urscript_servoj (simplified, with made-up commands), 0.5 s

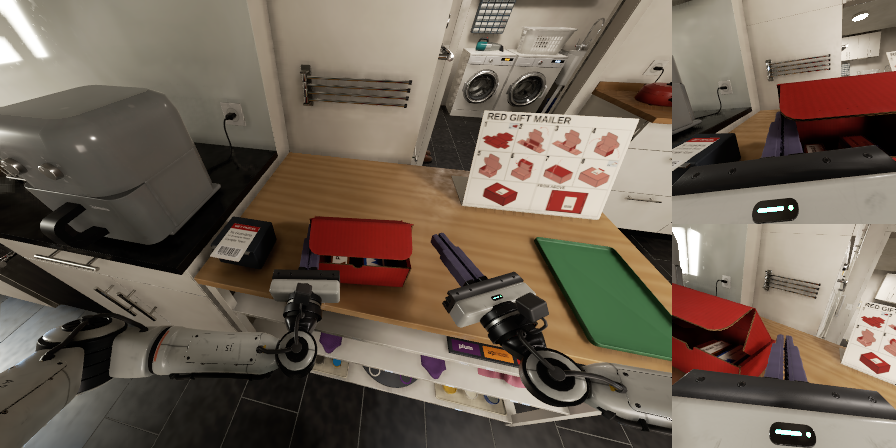R joints 46 75 -98 134 -59 -59 113, 470 -225 997, 97 24 -4, 24 -97 8, 4. L joints 44 26 -95 112 -52 -88 98, 518 51 980, 100 -4 7, -5 -100 4, 2. Torso joints 393. Base. Head 0 45. Camera 151 0 1365, 71 0 -70, 0 -100 0
right: servoj([0.8047, 1.3057, -1.7029, 2.3439, -1.0331, -1.0336, 1.9666])
right: rq_move(248)
left: servoj([0.7662, 0.4526, -1.6511, 1.9469, -0.9120, -1.5378, 1.7173])
left: rq_move(251)
set_torso([0.393])
set_base([0.000, 0.000, 0.0000])
set_head([-0.0008, 0.7807])

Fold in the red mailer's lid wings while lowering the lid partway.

right: servoj([1.3002, 1.2638, -1.6857, 2.3307, 0.0170, -0.7759, 1.2951])
right: rq_move(255)
left: servoj([0.7664, 0.4517, -1.6497, 1.9478, -0.9082, -1.5387, 1.7153])
left: rq_move(254)
set_head([-0.0037, 0.7804])
